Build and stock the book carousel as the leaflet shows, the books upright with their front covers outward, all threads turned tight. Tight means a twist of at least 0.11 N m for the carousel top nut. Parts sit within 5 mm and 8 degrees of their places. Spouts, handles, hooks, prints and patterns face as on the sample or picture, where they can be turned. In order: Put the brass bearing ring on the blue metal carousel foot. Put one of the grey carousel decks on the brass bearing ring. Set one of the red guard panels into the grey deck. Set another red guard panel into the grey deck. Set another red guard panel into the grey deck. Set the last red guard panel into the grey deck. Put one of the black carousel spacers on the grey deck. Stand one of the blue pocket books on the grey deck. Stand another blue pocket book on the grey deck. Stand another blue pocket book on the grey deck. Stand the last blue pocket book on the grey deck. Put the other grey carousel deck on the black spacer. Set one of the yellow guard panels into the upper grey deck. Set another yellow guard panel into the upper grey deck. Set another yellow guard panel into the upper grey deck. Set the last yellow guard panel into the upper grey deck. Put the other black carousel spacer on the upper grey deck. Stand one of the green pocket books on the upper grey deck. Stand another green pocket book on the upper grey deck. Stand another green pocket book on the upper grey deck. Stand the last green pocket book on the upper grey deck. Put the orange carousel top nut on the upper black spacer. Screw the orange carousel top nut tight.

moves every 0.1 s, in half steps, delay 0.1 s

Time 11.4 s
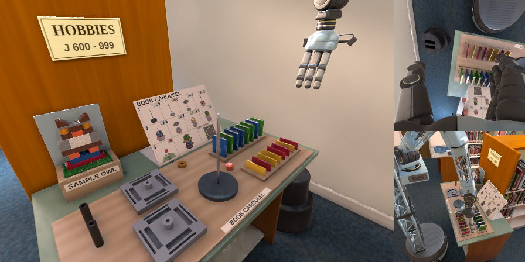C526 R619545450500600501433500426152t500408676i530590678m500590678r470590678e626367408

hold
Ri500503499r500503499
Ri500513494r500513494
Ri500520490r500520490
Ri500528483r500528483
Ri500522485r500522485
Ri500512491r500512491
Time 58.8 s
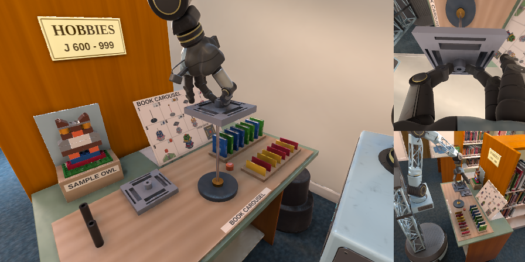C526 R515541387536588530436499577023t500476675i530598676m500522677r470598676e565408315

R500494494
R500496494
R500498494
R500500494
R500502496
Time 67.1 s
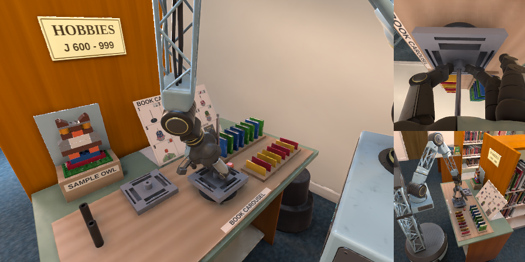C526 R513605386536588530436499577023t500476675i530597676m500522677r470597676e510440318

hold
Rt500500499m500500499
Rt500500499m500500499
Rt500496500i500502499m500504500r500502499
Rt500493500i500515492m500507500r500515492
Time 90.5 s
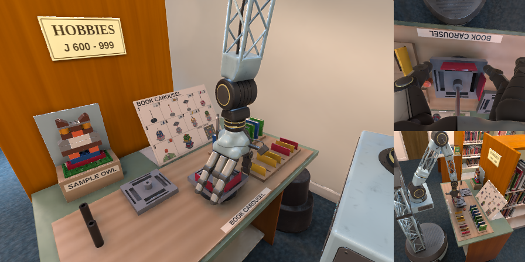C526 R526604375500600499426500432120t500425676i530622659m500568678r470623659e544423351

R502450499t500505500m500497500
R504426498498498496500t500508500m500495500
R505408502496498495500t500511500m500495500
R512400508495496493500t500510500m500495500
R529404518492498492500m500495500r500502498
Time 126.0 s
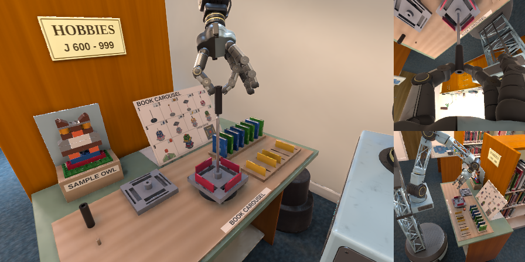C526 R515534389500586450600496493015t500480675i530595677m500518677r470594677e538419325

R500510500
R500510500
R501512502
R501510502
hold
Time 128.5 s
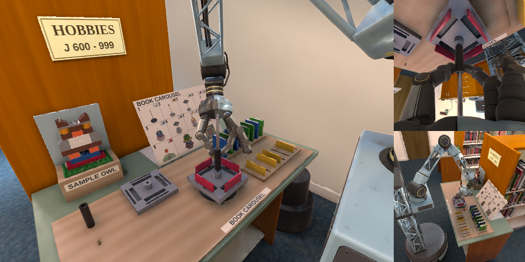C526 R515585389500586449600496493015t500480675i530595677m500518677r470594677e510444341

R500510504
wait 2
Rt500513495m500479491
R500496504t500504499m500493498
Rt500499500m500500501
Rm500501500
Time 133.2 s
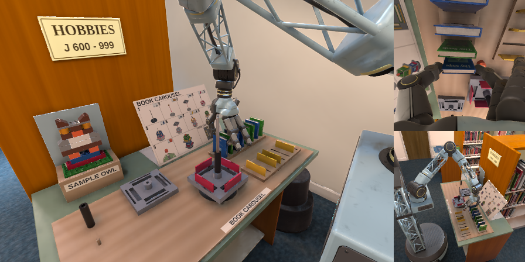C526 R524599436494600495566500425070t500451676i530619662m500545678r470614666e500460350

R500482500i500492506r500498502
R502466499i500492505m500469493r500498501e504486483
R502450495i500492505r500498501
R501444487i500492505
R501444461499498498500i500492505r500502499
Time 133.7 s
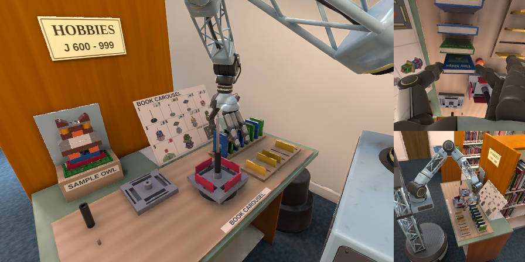C526 R524592435494600496566501425070t500452676i530607670m500545678r470606671e502457347

R502450432
R504454414502496499500e523448413
R504456410e525450408
R503460408499496498500
R503466408
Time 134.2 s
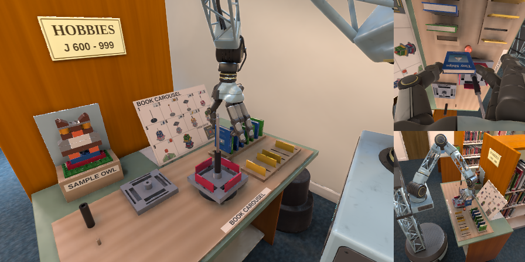C526 R525579419494600497568501426070t500452676i530599675m500545678r470607671e508444328

R500476409
R496486417498500501500
R496508443
R499526472498500501500
R499524492
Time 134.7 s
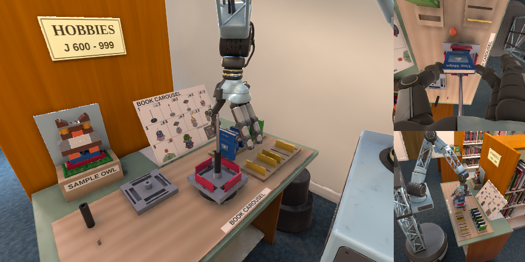C526 R525574398494600496568501427070t500452676i530599675m500545678r470607671e516434310

hold
hold
hold
R501500502498500501500
hold
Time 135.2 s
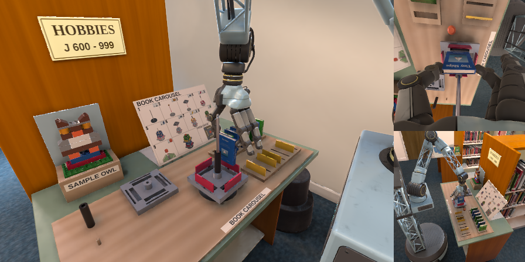C526 R525578397494600496568501427070t500452676i530599675m500545678r470607671e515435311

hold
R500500500
R500504500501500497500e490510491
R503510501502502495500e482516488
R502512499502502495500e483516490
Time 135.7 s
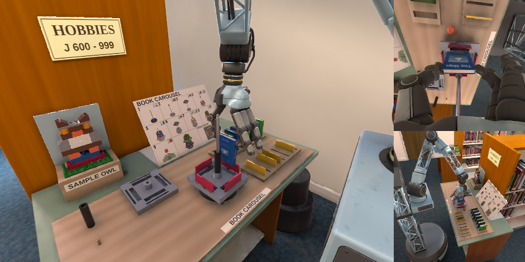C526 R525578397494600495568500427070t500452676i530599675m500545678r470607671e514436311

R502510499503502497500
R503510501
R501512502
R501512502
R500512500
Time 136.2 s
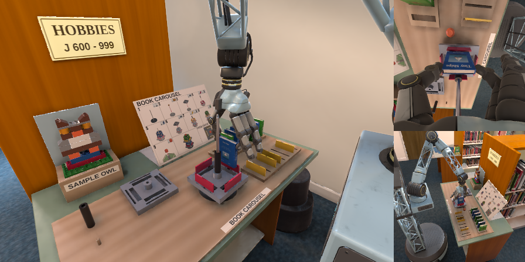C526 R525581397497600497567500426070t500452676i530599675m500545678r470607671e511439310

R499510498
R500510500
R501510502
R500512500
R500512500
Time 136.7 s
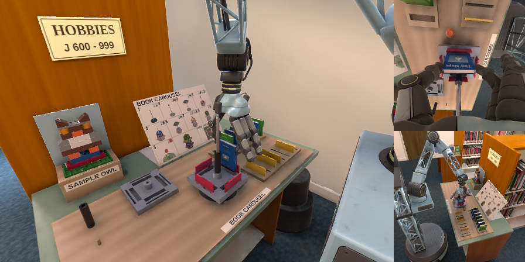C526 R525584397497600497567500426070t500452676i530599675m500545678r470607671e510440312

R500512500
R502510499
R502510499
R500510500
R501512502
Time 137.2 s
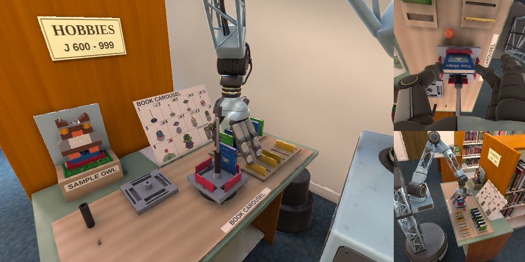C526 R525587397497600497567500426070t500452676i530599675m500545678r470607671e509441313

R500512500
R500498500
hold
R500500500
hold
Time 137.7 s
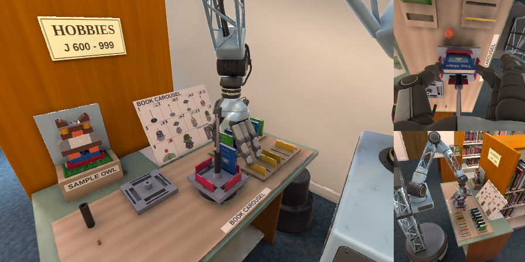C526 R525587397497600497567500426070t500452675i530599675m500545677r470607671e508441314

hold
hold
R500498500
R500494500
R500492500
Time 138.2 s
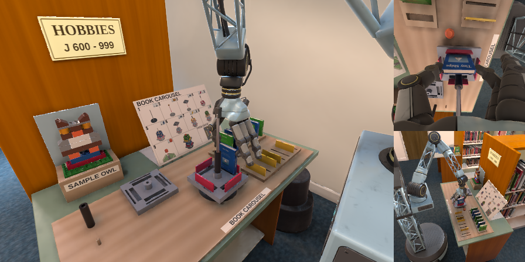C526 R525587397497600497567500426070t500452675i530599675m500545677r470607671e508441314

R500494500496500502500
R500496500493500503500
R500502500493500503500
R500506500
R500508500498500501500
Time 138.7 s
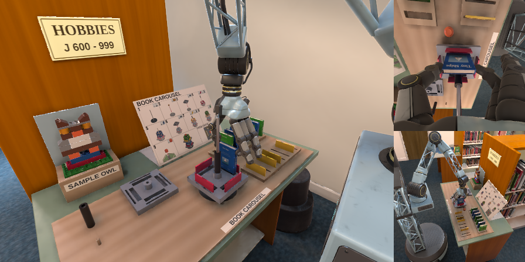C526 R525587397496600493567498426070t500452675i530599675m500545678r470607671e509441316

R500508500
R501510502
R500510500
R500512500
R500510500
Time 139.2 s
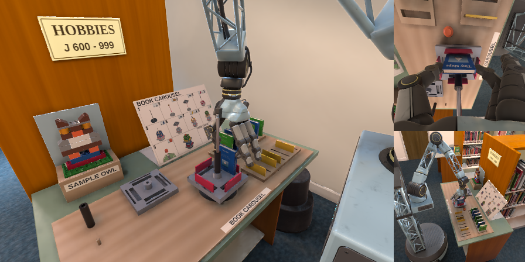C526 R525589397496600492567497426070t500452675i530599675m500545678r470607671e508442318

R500510500
R500508500
hold
hold
Rt500519497m500473495
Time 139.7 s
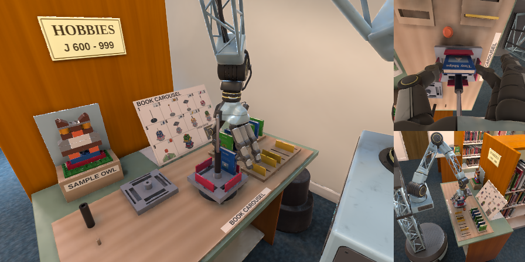C526 R525591397496600492567497426070t500452675i530599675m500545678r470607671e507443319

R500500500t500508499m500489499r500501500
Rt500499500m500500501
Rm500501500
R500500500t500499500
Rt500499500r500499501
Rt500498500m500501500r500498502
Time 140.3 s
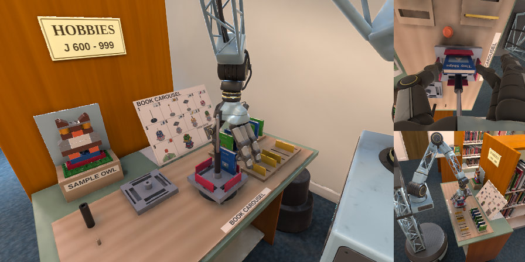C526 R525591397496600492567497426074t500450676i530599675m500547678r470607671e507443319

Rt500494500i500506497m500506500r500504498
Rt500490500i500514491m500511500r500510493
R500496500t500489500i500518488m500512500r500513490
R502478499t500489500i500515489m500511500r500508494
R502460506t500501500i500511491m500498500r500505496
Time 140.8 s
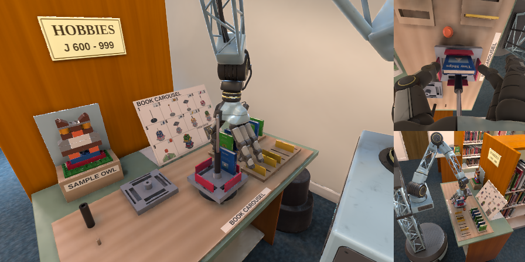C526 R525591397496600493567497426091t500442676i530611668m500556678r470614666e507443319

R510452529i500508493r500505496e514484498
R516460556r500505496e504496526
R523482583500500500500t500503500r500505496e493512561
R528500599r500505495e487526585
R529510607503502501500i500501499e487534594
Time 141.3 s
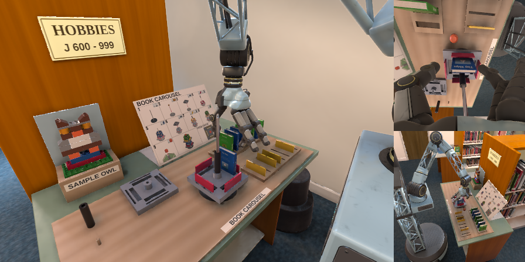C526 R527582404495600493567498426090t500442676i530623658m500555678r470620661e510440323

R527508608e490536591
R529508607e492536592
R529512607504500500500e496538590
R528514605504502500500e501538586
R526514595e505536580
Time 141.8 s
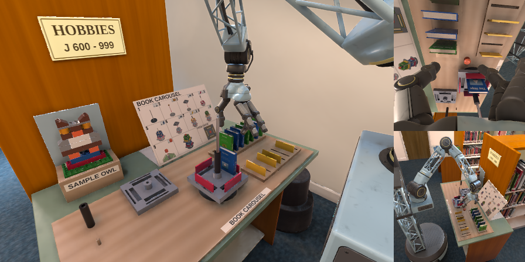C526 R535584434495600494567498426089t500443676i530625657m500555678r470624657e507450347

R518524566e504532561
R510534535503500501500e499528539
R503526512
hold
hold
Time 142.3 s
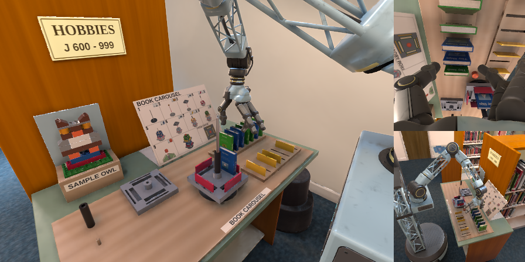C526 R539590449495600495566499425089t500443676i530625657m500555678r470624657e507458362

R499500498
hold
hold
R497510503
R496520506500502500500
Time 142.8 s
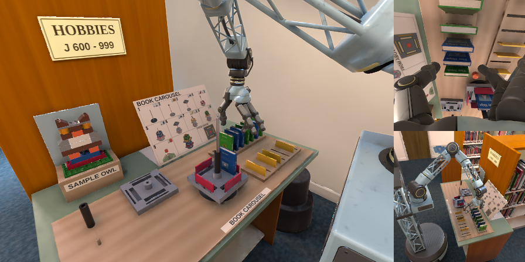C526 R539591449495600495566500425089t500443676i530625657m500555678r470624657e507458361

R496526506
R497524503t500502500m500498500
R498524501t500505500m500495500
R500524500t500509500m500492500
R501514502t500511500m500489500
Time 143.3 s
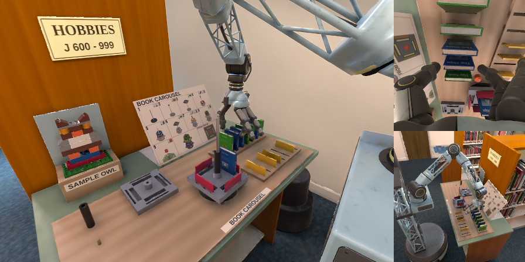C526 R538596450495600495566500425086t500444676i530625657m500553678r470624657e506462364

Rt500501500m500499500
Rt500505500i500497502m500491499r500498502
Rt500512499i500493506m500480497r500495505
Rt500520497i500493506m500469493r500493506
Rt500520497i500492506r500492506
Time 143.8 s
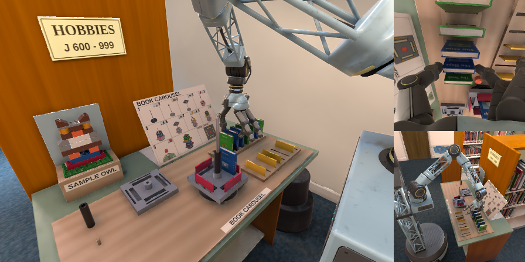C526 R539598450495600495566500425072t500450676i530622659m500545678r470623658e506463365

R500496500t500523496i500492506m500469493r500492506
R500482500i500492506r500492506
R502462499i500492505r500492505
R501444497502498499500i500492505r500492505e506472474
R503430497503494497500i500492505r500492505e506466463
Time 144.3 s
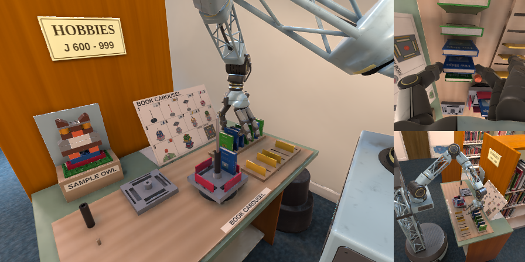C526 R538596450495600495566500425070t500452676i530611667m500545678r470612667e507460364

R501414491505482496500i500492505r500492505e508454447
R499406481508470492500i500492504r500492505
R485412463508454492500
R466430445508440492500i500495502
R451460429505432496500
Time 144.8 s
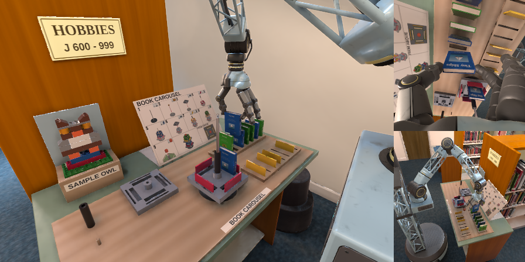C526 R538573446499600500580501440070t500452676i530598675m500545678r470599675e510447349

R442488418500432500500
R437504416496432502500e526460437
R435508416496430500500e525466444
R432510418497432499500e525470451
R429510421498434501500e523474456
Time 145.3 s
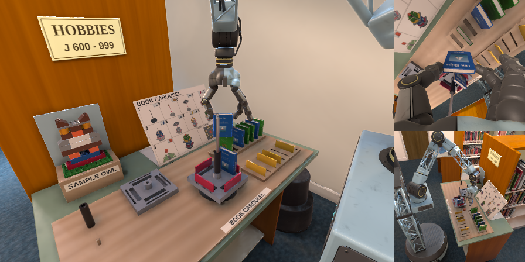C526 R523569426500600501600500497070t500452676i530596676m500545678r470598675e518434330

R429512423496436502500e521478461
R433510422496436500500
R456510419492436497500
R481512421491442495500
R499524444492462497500
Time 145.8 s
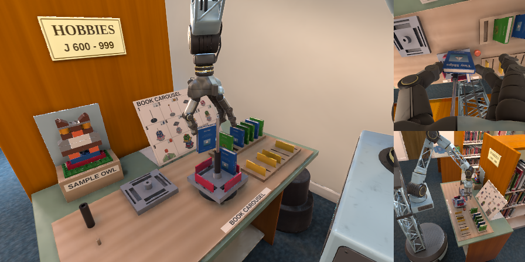C526 R506572405502600499585499553070t500452676i530596676m500545678r470598675e523428319

R504532472495482498500
R503526492497494499500
hold
hold
hold
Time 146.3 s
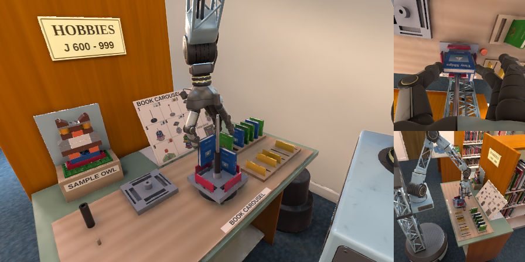C526 R506578398505600496573499569070t500452676i530596676m500545678r470598676e524428319

hold
hold
hold
R498504501499500498500
R498508501
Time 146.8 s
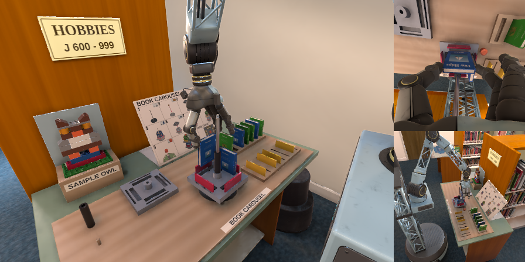C526 R506577398505600495573500568070t500452676i530596676m500545678r470598675e524428319

R497512499499502498500
R497510499499502498500
R497510499
R498512501499500498500
R500512500
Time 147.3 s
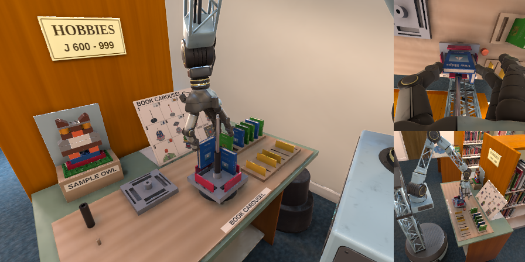C526 R506580397506600495574499568070t500452676i530596676m500545678r470598676e521430320

R500512500
R500510500
R501510502
R501510502
R500512500
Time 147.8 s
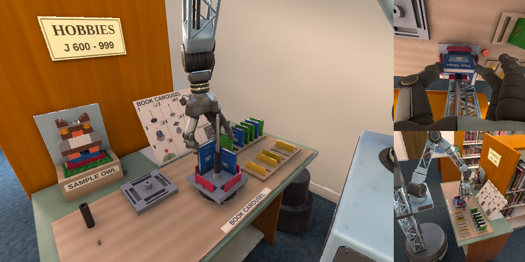C526 R506583398507600494574499568070t500452676i530596676m500545678r470598675e519432321

R500512500
R500512500
R500510500
R500510500
R500510500
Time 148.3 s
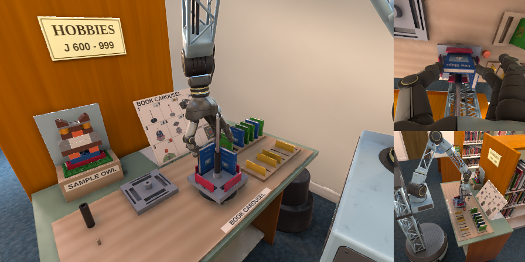C526 R506586398507600495574499568070t500452676i530596676m500545678r470598675e517433322

R500512500
R500512500
R500512500
R501510502
R501510502
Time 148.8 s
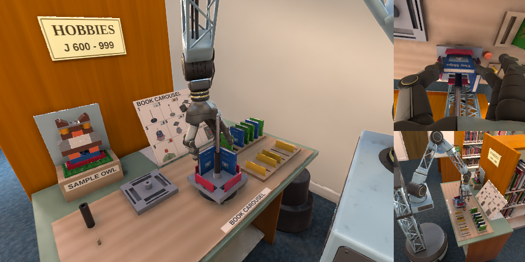C526 R506589398507600494574499568070t500452676i530596676m500545678r470598676e516435324

hold
hold
hold
R500500500
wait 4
Rt500512498m500482497
R500498500t500501500m500498500
Rt500499500m500501500
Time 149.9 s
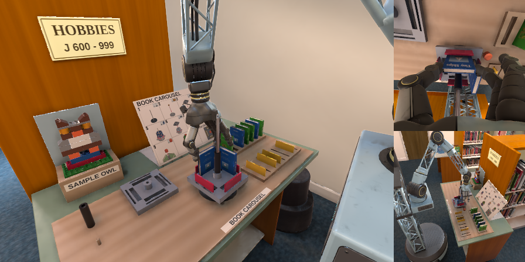C526 R506590398507600494574499568070t500452676i530596676m500545678r470598675e515436324

hold
Rt500499500
Rt500499500m500500499
Rt500495500m500504500
Rt500491500i500514493m500509500r500513492
Rt500489500i500517491m500511500r500519487
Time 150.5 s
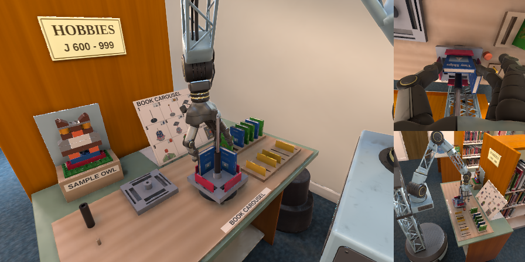C526 R506590398507600495574499568078t500448676i530596676m500549678r470598675e515435324

R502496499t500489500i500520488m500511500r500519487
R502480499t500490500i500514490m500510500r500515489
R503462503500502500500t500503500i500513489m500497500r500511492
R511450521500516500500t500506500i500508493m500493500r500506495
R522454543500530500500t500514500i500500499m500482500r500498502
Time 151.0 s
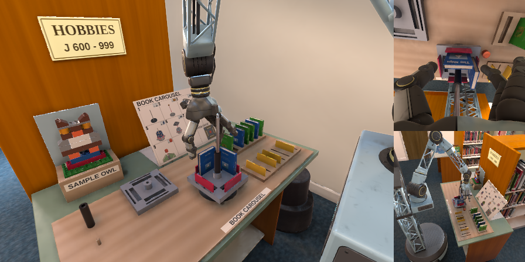C526 R506585398507600495575499567098t500438676i530621660m500559678r470624658e517433323

R538478566497548499500t500502500i500502498m500500501r500501499
R551500581497560499500t500501500m500501500
R558510589500568500500t500498500e472536563
R562506589503568501500e476536564
R564504586503568501500e481536564
